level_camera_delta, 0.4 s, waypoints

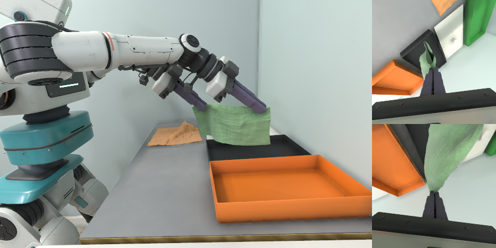R 199 130 533, 76 64 8, 30 -46 83, 2. L 42 131 625, 70 70 14, 29 -47 84, 2. Base. Camera 330, -2 29 96, 100 9 0

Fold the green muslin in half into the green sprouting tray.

R567498489518512488498 L580498509518512489498 B500500500
